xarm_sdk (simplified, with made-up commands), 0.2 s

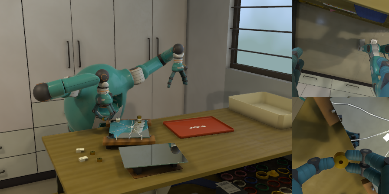R 404 -197 89, 0 1 -100, 86 51 1, 15, tips 0 -17 129, 12 15 131, -12 15 130. L 270 450 171, -1 0 -100, 0 -100 0, 126, tips 0 75 145, 12 -74 147, -12 -74 147. Base. Camera 1816 -1011 640, -76 59 -26, 61 79 0
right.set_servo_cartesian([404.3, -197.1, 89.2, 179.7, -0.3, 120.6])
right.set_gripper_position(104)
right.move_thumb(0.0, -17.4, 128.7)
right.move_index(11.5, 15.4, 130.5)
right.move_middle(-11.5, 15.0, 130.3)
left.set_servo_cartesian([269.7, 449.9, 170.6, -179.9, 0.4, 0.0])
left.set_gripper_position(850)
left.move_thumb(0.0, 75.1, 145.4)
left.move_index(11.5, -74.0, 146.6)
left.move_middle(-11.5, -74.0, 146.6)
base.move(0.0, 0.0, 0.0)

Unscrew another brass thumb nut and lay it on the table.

right.set_servo_cartesian([414.3, -220.6, 90.2, 179.7, -0.3, 111.1])
right.set_gripper_position(6)
right.move_thumb(0.0, -8.9, 124.3)
right.move_index(11.5, 7.0, 126.4)
right.move_middle(-11.5, 7.4, 126.2)
left.set_servo_cartesian([269.6, 449.7, 170.8, -179.9, 0.4, 0.0])
